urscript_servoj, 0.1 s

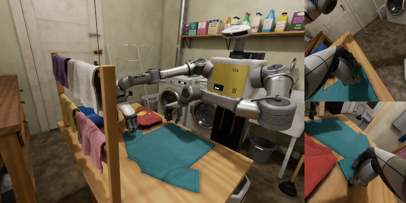R joints 68 41 -52 62 106 -77 -63, 749 -200 837, 0 0 -100, -1 100 0, 33, tips 15 26 134, 25 75 135, 6 76 135, -11 76 131. L joints 72 31 -77 117 67 -52 13, 483 -126 839, 0 0 -100, -1 100 0, 34, tips 14 -26 134, 25 -76 135, 6 -75 135, -11 -76 131. Torso joints 635. Base. Camera 1122 397 1252, -62 -71 -34, -76 65 4
servoj([1.1792, 0.7167, -0.9088, 1.0788, 1.8416, -1.3484, -1.1062]) # right
rq_move(173) # right
set_thumb([0.015, 0.026, 0.134]) # right
set_index([0.025, 0.075, 0.135]) # right
set_middle([0.006, 0.076, 0.135]) # right
set_ring([-0.011, 0.076, 0.131]) # right
servoj([1.2610, 0.5380, -1.3358, 2.0474, 1.1776, -0.9156, 0.2260]) # left
rq_move(172) # left
set_thumb([0.014, -0.026, 0.134]) # left
set_index([0.025, -0.076, 0.135]) # left
set_middle([0.006, -0.075, 0.135]) # left
set_ring([-0.011, -0.076, 0.131]) # left
set_torso([0.635])
set_base([0.000, 0.000, 0.0000])

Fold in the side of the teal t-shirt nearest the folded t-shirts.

servoj([1.1782, 0.7169, -0.9082, 1.0763, 1.8417, -1.3492, -1.1093]) # right
set_thumb([0.014, 0.026, 0.134]) # right
set_ring([-0.011, 0.077, 0.131]) # right
servoj([1.2600, 0.5354, -1.3369, 2.0465, 1.1747, -0.9158, 0.2276]) # left
set_thumb([0.015, -0.026, 0.134]) # left
set_index([0.025, -0.075, 0.136]) # left
set_middle([0.006, -0.076, 0.135]) # left
set_base([0.000, 0.000, 0.0001])
